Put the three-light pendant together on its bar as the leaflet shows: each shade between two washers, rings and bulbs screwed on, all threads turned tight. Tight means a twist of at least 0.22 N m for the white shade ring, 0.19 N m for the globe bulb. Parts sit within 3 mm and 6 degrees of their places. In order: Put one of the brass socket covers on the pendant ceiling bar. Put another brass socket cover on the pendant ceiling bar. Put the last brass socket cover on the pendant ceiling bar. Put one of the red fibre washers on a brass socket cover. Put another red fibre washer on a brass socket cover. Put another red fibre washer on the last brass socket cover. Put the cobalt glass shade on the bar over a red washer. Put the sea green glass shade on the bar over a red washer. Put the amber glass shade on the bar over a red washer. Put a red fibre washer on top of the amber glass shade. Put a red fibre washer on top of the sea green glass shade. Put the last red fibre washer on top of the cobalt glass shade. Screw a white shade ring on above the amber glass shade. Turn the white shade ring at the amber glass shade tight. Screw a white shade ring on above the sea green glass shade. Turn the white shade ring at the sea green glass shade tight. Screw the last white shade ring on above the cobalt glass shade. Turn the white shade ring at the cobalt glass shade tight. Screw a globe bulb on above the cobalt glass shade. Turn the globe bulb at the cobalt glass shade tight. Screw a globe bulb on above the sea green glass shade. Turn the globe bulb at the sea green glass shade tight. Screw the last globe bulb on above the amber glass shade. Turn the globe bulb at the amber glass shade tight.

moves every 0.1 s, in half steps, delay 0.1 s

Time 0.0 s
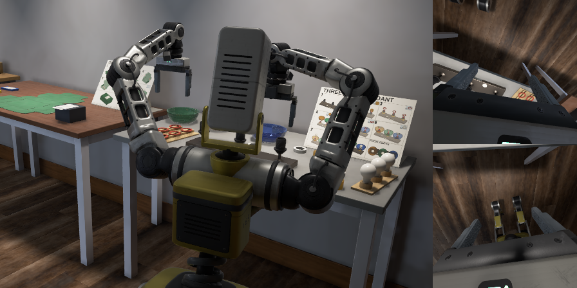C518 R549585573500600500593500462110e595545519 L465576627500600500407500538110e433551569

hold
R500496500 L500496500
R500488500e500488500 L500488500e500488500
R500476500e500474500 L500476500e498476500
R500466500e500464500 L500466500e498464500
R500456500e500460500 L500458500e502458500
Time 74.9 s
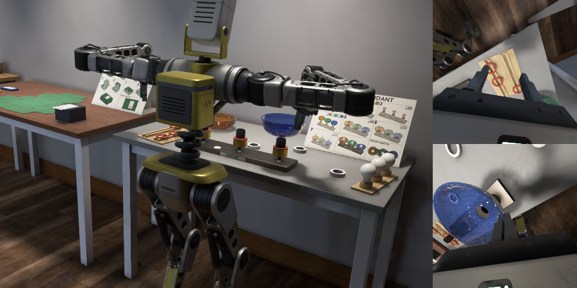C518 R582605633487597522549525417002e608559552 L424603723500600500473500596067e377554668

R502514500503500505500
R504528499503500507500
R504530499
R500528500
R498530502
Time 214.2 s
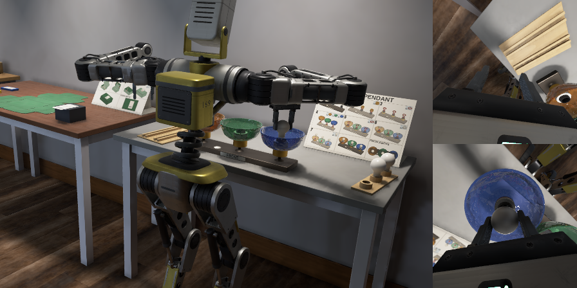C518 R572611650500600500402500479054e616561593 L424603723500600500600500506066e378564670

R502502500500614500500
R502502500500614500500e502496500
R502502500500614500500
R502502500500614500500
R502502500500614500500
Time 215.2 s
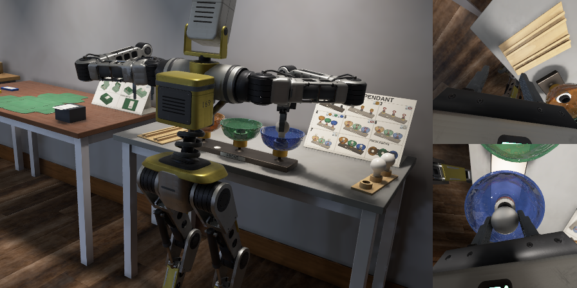C518 R571611651500600500533500594054e616560594 L424603723500600500600500506066e378564670

hold
hold
hold
R502500500500500500511
hold
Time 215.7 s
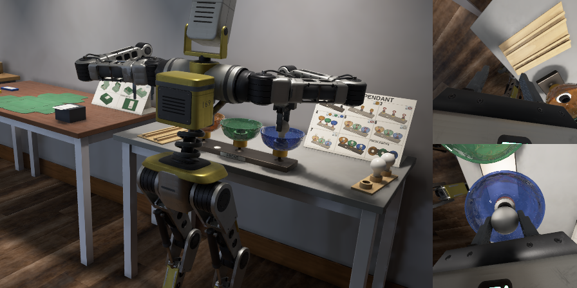C518 R571611651500600500551500586054e616561594 L424603723500600500600500506066e378564670

hold
hold
R498500500500474500500
R500500500500426500500e502496498
R500500500500392500500
R502500500500382500500
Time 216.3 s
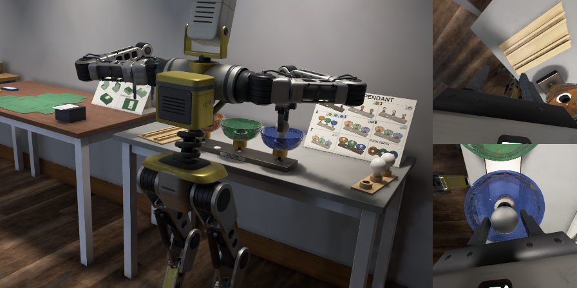C518 R572611651500600500538500592065e616560594 L424603723500600500600500506066e378564670

R500500500502382500500
R500500500502382500500e500498500
R500500500500382500500
R500500500500380500500
R500500500500380500500
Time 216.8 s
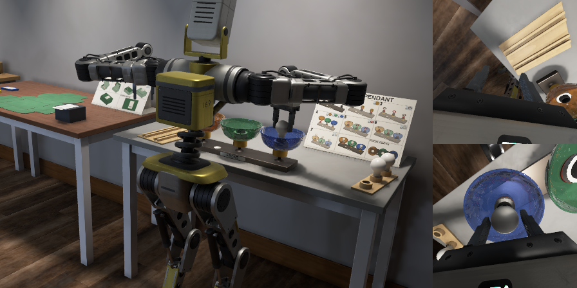C518 R572611651500600500428500569065e616561593 L424603723500600500600500506066e378564670

R500500500500382500500e502496500
R500500500500382500500
R500500500502380500500
R500500500502380500500
R500500500500382500500
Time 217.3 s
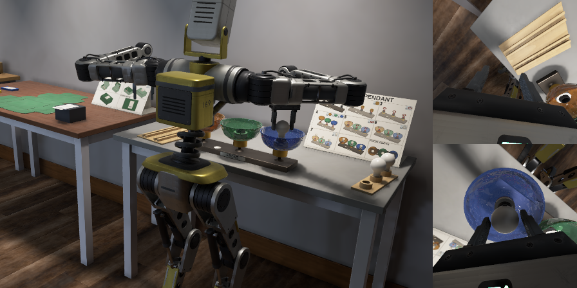C518 R572611651499600500406499465065e616561593 L424603723500600500600500506066e378564670

R500500500500382500500e500498502
R500500500500382500500
R500500500500382500500
R500500500500380500500
R502500500500380500500e500498500
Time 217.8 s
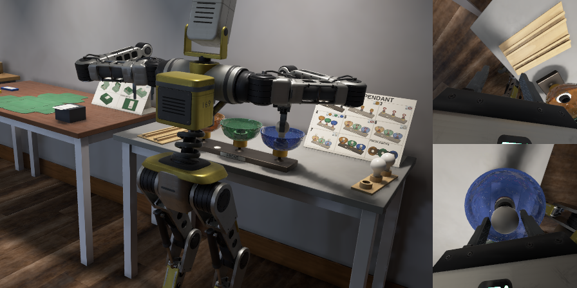C518 R572611651500600500489500401065e616562594 L424603723500600500600500506066e378564670

R500500500500382500500
R500500500500382500500
R500500500500380500500
R500500500500408500486
R500500500500456500500
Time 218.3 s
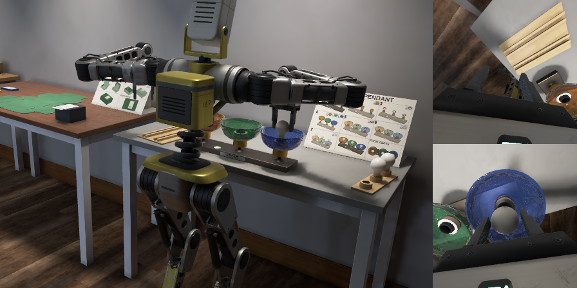C518 R572611651500600500585500447065e616562594 L424603723500600500600500506066e378564670

R500500500500488500500
hold
R500500500500528500500
R500500500500574500496e500490502
R500500500500606500500
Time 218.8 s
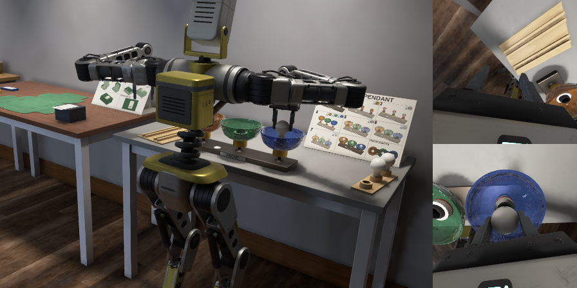C518 R572611651500600500590500457054e616563594 L424603723500600500600500506066e378564670

R500500500500618500500
R500500500500620500500
R500500500500618500500
R500500500500618500500
R500500502500620500500e500492502
